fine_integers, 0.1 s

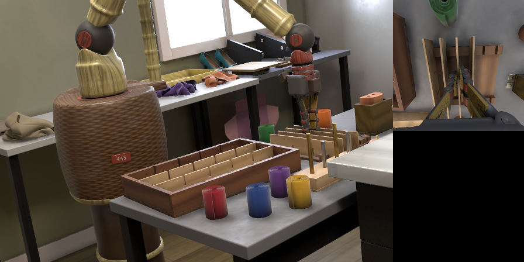R 481 525 50, 0 0 -100, -42 91 0, 3. Camera 2051 -202 498, -95 24 -23, 27 95 -14
48134,52509,4965,6712,-30663,-66,294

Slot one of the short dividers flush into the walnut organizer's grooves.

48113,52476,5310,6710,-30661,-62,0
